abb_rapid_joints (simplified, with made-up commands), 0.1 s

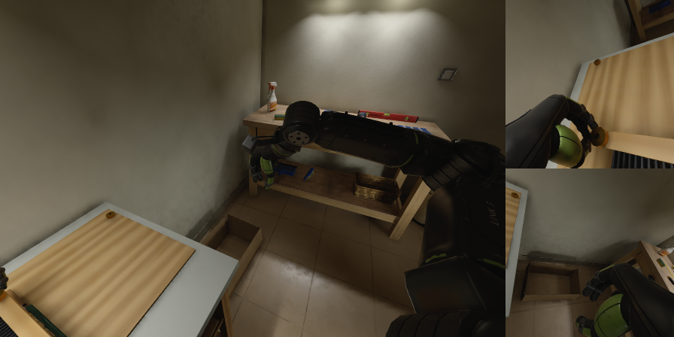R joints 110 69 -92 119 76 -77 51, 467 -283 263, -1 0 -100, 100 0 -1, 30, tips 15 24 124, 24 69 125, 6 69 125, -10 40 66, -21 39 59. L joints 107 63 -120 89 93 -38 8, 566 352 124, 1 -1 -100, -95 31 -2, 0, tips 7 -46 118, 24 -64 125, 6 -56 122, -10 -43 56, -22 -42 51. Torso joints 445. Base. Camera 103 -42 585, 73 -42 -54, -50 -87 0
T_ROB_R: MoveAbsJ [110.2,69.3,-92.1,118.7,76.0,-77.5,51.1], v10, fine, tool0;
T_ROB_R: g_MoveTo 29.9;
T_ROB_R: Set_thumb [15.0,24.1,124.2];
T_ROB_R: Set_index [23.8,68.9,125.0];
T_ROB_R: Set_middle [6.4,69.2,125.4];
T_ROB_R: Set_ring [-9.6,40.2,66.3];
T_ROB_R: Set_little [-21.3,38.8,59.2];
T_ROB_L: MoveAbsJ [107.2,62.9,-120.1,89.5,93.0,-37.6,8.2], v10, fine, tool0;
T_ROB_L: g_MoveTo 0.0;
T_ROB_L: Set_thumb [6.5,-46.0,118.3];
T_ROB_L: Set_index [23.6,-63.9,125.3];
T_ROB_L: Set_middle [5.8,-55.9,122.4];
T_ROB_L: Set_ring [-9.8,-43.4,55.6];
T_ROB_L: Set_little [-22.0,-42.1,50.6];
Set_torso [445.2];
Set_base [0.0,0.0,0.0];

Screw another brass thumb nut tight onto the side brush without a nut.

T_ROB_R: MoveAbsJ [110.2,69.4,-92.1,118.8,76.1,-77.5,51.1], v10, fine, tool0;
T_ROB_R: g_MoveTo 30.1;
T_ROB_R: Set_thumb [15.5,24.6,124.1];
T_ROB_R: Set_index [23.7,69.0,125.0];
T_ROB_R: Set_middle [6.4,69.3,125.3];
T_ROB_R: Set_ring [-9.7,40.2,66.5];
T_ROB_R: Set_little [-21.1,38.7,59.2];
T_ROB_L: MoveAbsJ [107.3,62.9,-120.4,90.2,92.9,-38.0,8.9], v50, fine, tool0;
T_ROB_L: g_MoveTo 12.4;
T_ROB_L: Set_thumb [12.5,-32.0,123.3];
T_ROB_L: Set_index [23.6,-64.9,125.3];
T_ROB_L: Set_middle [5.8,-64.9,124.4];
T_ROB_L: Set_ring [-10.8,-43.4,58.6];
T_ROB_L: Set_little [-22.0,-41.1,51.6];
Set_base [0.0,0.1,0.0];
